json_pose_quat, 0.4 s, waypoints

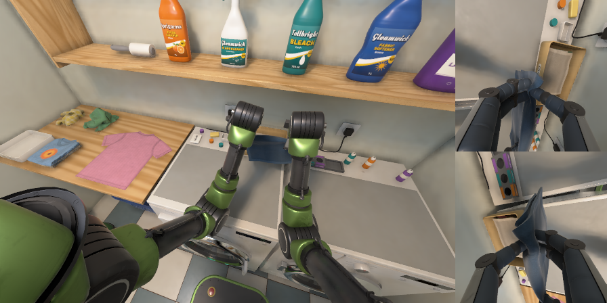R 642 -87 245, 31 0 -95, -95 9 -31, 3, tips 0 -10 142, 12 11 144, -12 10 144. L 640 79 245, 31 0 -95, 95 7 31, 0, tips 0 6 141, 12 -8 144, -12 -8 144. Base. Camera 112 23 706, 66 18 -73, 27 -96 0
{"right": {"position": [0.642, -0.087, 0.245], "rotation": [0.116, -0.667, 0.728, -0.108], "gripper": 0.003, "thumb": [0.000, -0.010, 0.142], "index": [0.012, 0.011, 0.144], "middle": [-0.012, 0.010, 0.144]}, "left": {"position": [0.640, 0.079, 0.245], "rotation": [0.116, 0.672, 0.723, 0.109], "gripper": 0.000, "thumb": [0.000, 0.006, 0.141], "index": [0.012, -0.008, 0.144], "middle": [-0.012, -0.008, 0.144]}, "base": [0.000, 0.000, 0.000]}

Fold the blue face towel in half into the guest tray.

{"right": {"position": [0.655, -0.085, 0.245], "rotation": [0.128, -0.668, 0.725, -0.112], "gripper": 0.000, "thumb": [0.000, 0.015, 0.127], "index": [0.012, -0.009, 0.135], "middle": [-0.012, -0.010, 0.135]}, "left": {"position": [0.653, 0.082, 0.248], "rotation": [0.118, 0.669, 0.724, 0.123], "thumb": [0.000, -0.016, 0.127], "index": [0.012, 0.010, 0.134], "middle": [-0.012, 0.011, 0.134]}}
